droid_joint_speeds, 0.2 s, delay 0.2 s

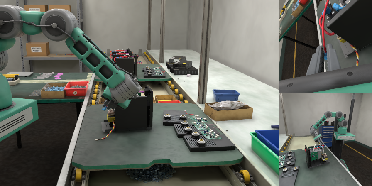R joints 78 40 40 63 -78 40 -25, 405 -307 253, 65 56 -52, 26 -80 -54, 10. Torso joints 582. Camera -778 -740 646, 94 23 -26, 24 -97 1

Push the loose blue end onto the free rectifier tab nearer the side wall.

[-0.09, -0.29, 0.06, 0.01, 0.03, 0.08, -0.48, 1.00, 0.000]
